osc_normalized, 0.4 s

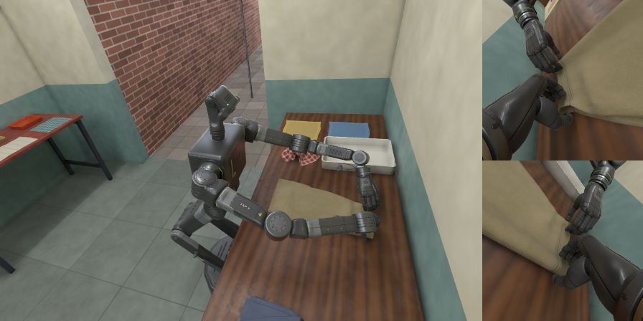R 666 -80 28, 19 7 -98, 14 99 10, 43, tips 15 18 125, 21 75 126, 4 75 125, -12 76 122, -28 78 110. L 670 78 29, 19 -7 -98, -14 99 -10, 42, tips 15 -18 124, 21 -75 125, 4 -75 125, -13 -76 122, -27 -78 109. Base. Camera 507 -894 986, -33 75 -58, 94 31 -13

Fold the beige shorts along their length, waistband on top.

[0.003, 0.003, -0.031, 0.000, 0.000, 0.000, 0.12, 0.000, 0.000, 0.000, 0.000, 0.000, 0.000, 0.000, 0.000, 0.000, 0.000, 0.000, 0.000, 0.000, 0.000, 0.000, 0.003, 0.000, -0.027, 0.000, 0.000, 0.000, 0.12, 0.000, 0.000, 0.000, 0.000, 0.000, 0.000, 0.000, 0.000, 0.000, 0.000, 0.000, 0.000, 0.000, 0.000, 0.000, 0.000, 0.000, 0.000]
